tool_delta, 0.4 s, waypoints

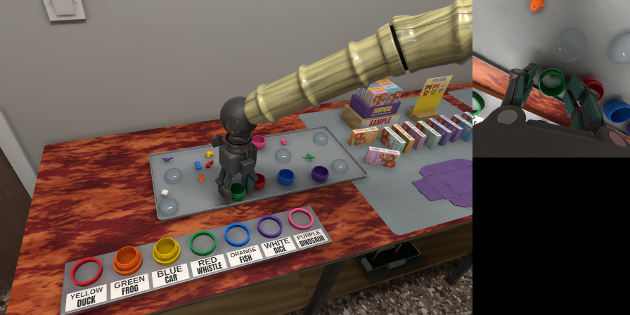R 22 612 571, 1 100 0, 84 0 54, 61. Camera 647, 2 66 75, 100 -3 0

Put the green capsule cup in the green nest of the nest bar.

R500500501500500500484
